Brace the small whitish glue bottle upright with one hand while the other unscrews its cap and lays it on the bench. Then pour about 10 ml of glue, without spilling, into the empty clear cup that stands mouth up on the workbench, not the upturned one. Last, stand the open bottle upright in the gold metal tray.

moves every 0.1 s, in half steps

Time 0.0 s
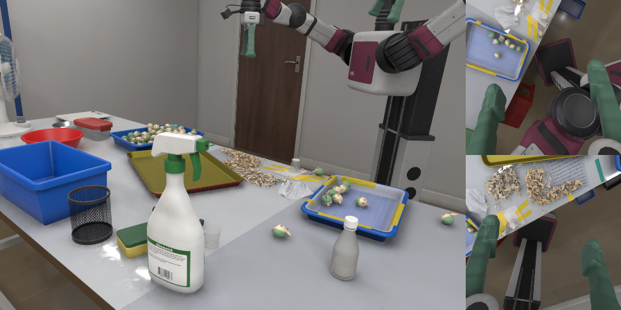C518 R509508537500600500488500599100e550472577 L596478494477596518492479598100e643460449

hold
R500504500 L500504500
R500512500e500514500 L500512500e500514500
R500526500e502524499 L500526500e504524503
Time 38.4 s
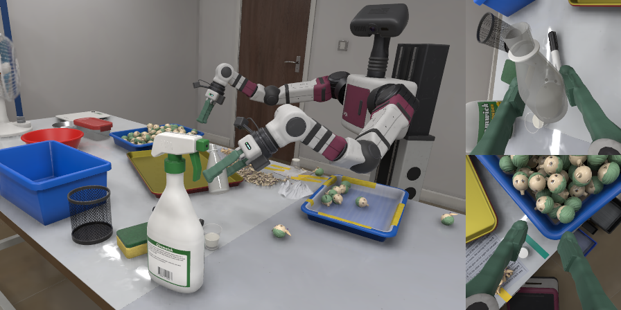C518 R468576589461591486517522596039e541550618 L488573430421561499532543584040e583564455

L486502600531524505500
L488502601529524504500
L489504603528526502500
L488506601528526502500
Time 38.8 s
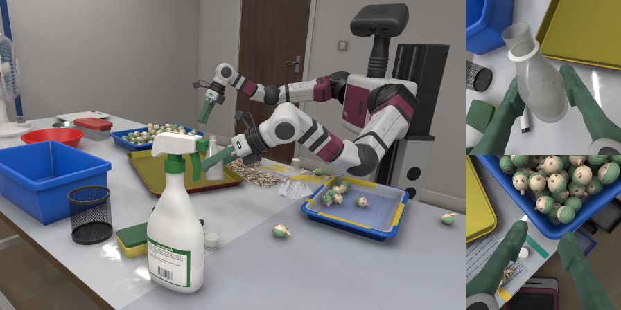C518 R468576589461591486517522596039e541550618 L485573452422556526547526584040e583567457

L484508601526526503500
L479512605525528501500
L477514604524528500500
L478514603522528500500
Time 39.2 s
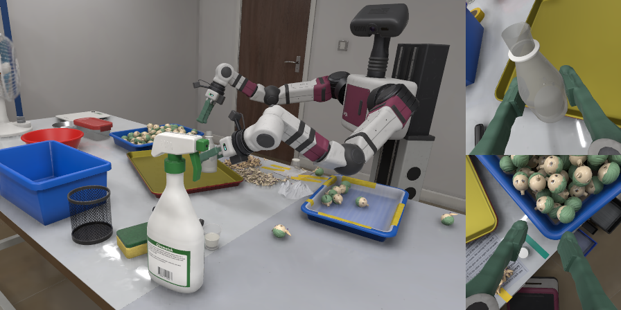C518 R468576589460591486517522596039e541550618 L481576475429548552564512576040e577569463

L481514604521528501500
L486518602520528499500
L491528593517524499500
L492536577513520500500
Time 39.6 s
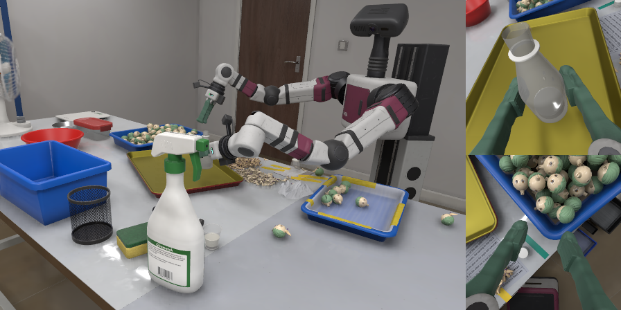C518 R468576589460591486517522596039e541550618 L477582496441540571578502563040e570569473

L496540548509514500500
L501538520
L502532504
L502522499500500500532
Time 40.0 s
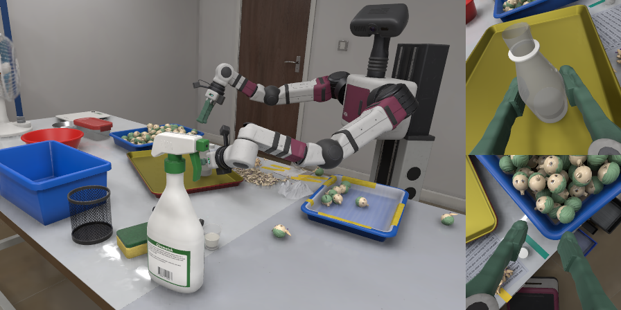C518 R468576589460591486517522596039e541550618 L477589501445537574580500560040e568570477

L502512499
hold
L500500500
hold
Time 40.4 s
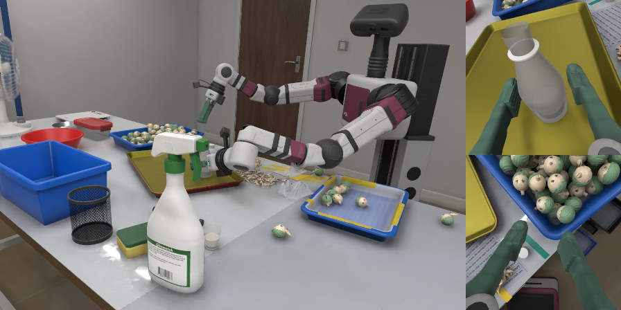C518 R468576589461591486517522596039e541550618 L477590501445537574580500560061e568570478

hold
hold
hold
L501500497
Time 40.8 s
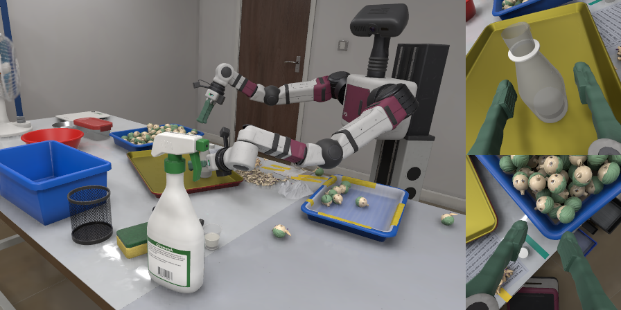C518 R468576589461591486517522596039e541550618 L477590501445537574580500560072e568570478

L506494490
L517488479
L531474459
L541460443
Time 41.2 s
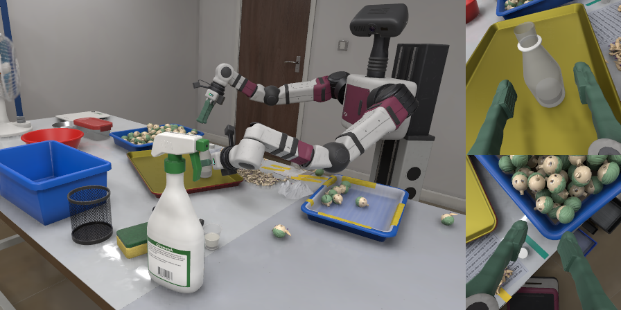C518 R468576589461591486517522596039e541550618 L482586494444538574580500560072e571571473

L545450441
L539444448
L526452466
L514466482
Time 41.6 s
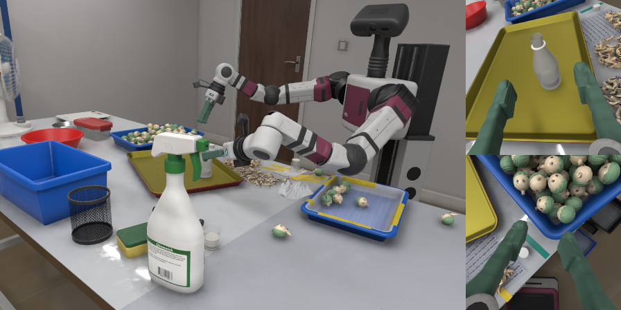C518 R468576589460591486516522596039e541550618 L489576484444538574580500560072e578568462

L505482496
hold
L500500500
hold
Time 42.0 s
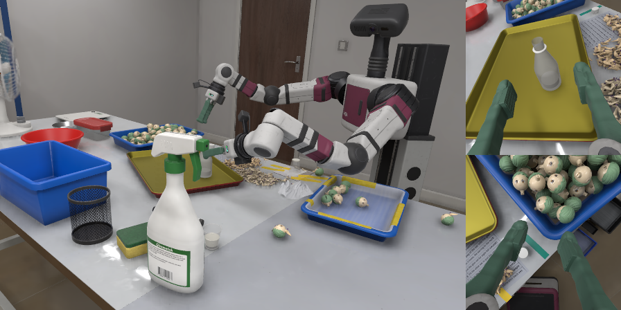C518 R468576589461591486517522596039e541550618 L490574484445537574580500560072e578567461

hold
hold
hold
hold
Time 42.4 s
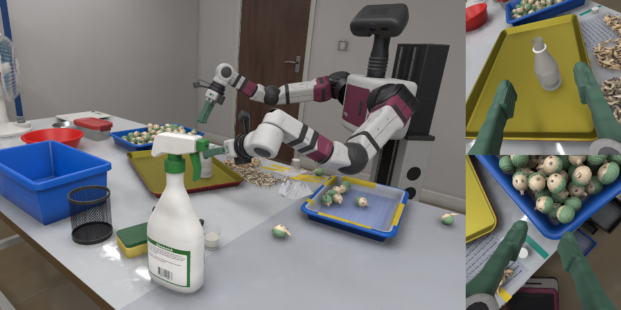C518 R468576589461591486517522596039e541550618 L490574484445537574580500560072e578567461

hold
hold
hold
hold
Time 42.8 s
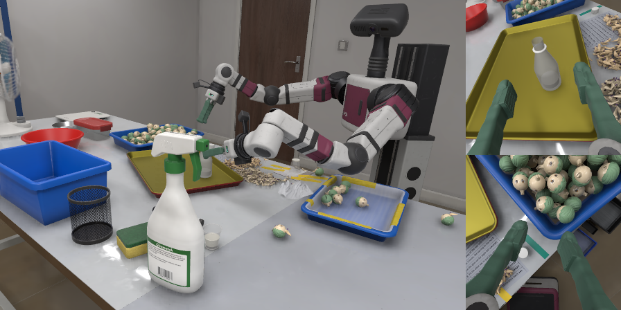C518 R468576589461591486517522596039e541550618 L490574484445537574580500560072e578567461

hold
hold
hold
hold
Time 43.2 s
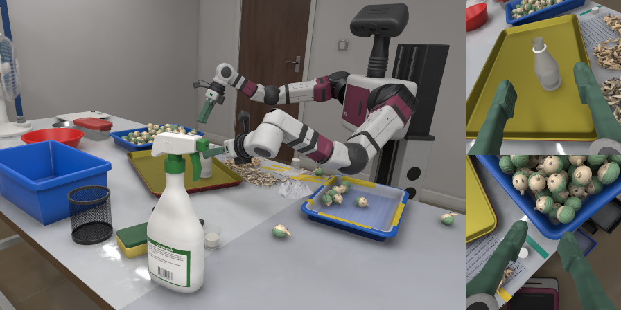C518 R468576589461591486517522596039e541550618 L490574484445537574580500560072e578567461

done
